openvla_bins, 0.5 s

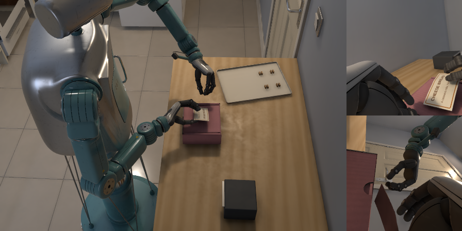R 90 -4 1576, 94 15 30, 9 -98 18, 31, tips 15 23 124, 21 69 126, 4 69 125. L 128 -100 1657, -3 98 19, -78 -15 61, 6, tips 15 -37 124, 21 -58 126, 4 -57 126. Base. Camera 1309, -5 -65 -76

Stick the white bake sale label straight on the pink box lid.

128 132 132 129 140 118 79 128 129 128 128 128 128 128 128 128 128 128 128 128 128 128 17 128 128 128 128 128 128 128 128 128 128 128 128
